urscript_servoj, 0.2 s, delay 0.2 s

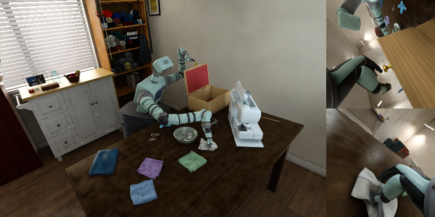R joints 86 58 -58 74 82 -123 143, 698 -377 24, 3 -10 -99, 33 -94 10, 41, tips 13 12 104, 18 66 106, 3 66 105. L joints 38 81 63 120 146 -100 -28, 404 336 413, 93 -8 -37, 4 99 -11, 22, tips 13 -15 104, 13 -63 105, 5 -37 62. Torso joints 78. Base. Camera 852 -1369 845, -38 80 -47, 92 39 -8
servoj([1.5024, 1.0135, -1.0165, 1.2861, 1.4297, -2.1462, 2.4930]) # right
rq_move(126) # right
set_thumb([0.013, 0.012, 0.104]) # right
set_index([0.018, 0.066, 0.106]) # right
set_middle([0.003, 0.066, 0.105]) # right
servoj([0.6569, 1.4065, 1.1011, 2.1003, 2.5559, -1.7411, -0.4949]) # left
rq_move(185) # left
set_thumb([0.013, -0.015, 0.104]) # left
set_index([0.013, -0.063, 0.105]) # left
set_middle([0.005, -0.037, 0.062]) # left
set_torso([0.078])
set_base([0.000, 0.000, 0.0000])

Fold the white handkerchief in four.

servoj([1.5052, 1.0097, -1.0173, 1.2935, 1.4393, -2.1614, 2.5088]) # right
set_thumb([0.013, 0.013, 0.104]) # right
set_base([0.000, 0.000, 0.0002])
